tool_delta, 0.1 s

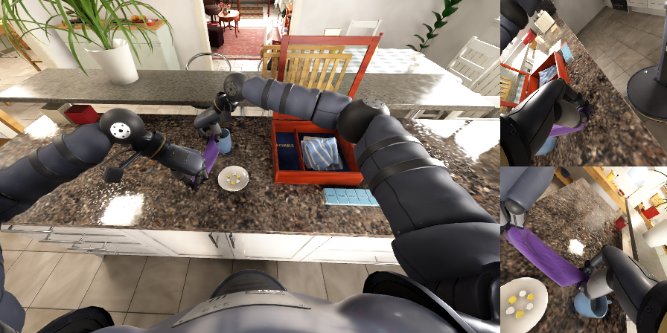R -142 412 437, -1 100 1, -100 -1 5, 0, tips 16 30 124, 24 43 123, 6 42 123, -10 43 56, -22 42 51. L -155 412 255, 1 100 0, -100 1 6, 0, tips 13 -34 125, 23 -48 125, 3 -47 126, -10 -43 56, -22 -42 51. Base. Head -6 52. Camera 547, 0 78 62, 100 0 0

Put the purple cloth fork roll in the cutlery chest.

R494476496501500499500t501517495i497495498m498495497r500500500l500499500 L494476497500500500500t504475491i497511496m502510494r500500500l500500500 B500500500
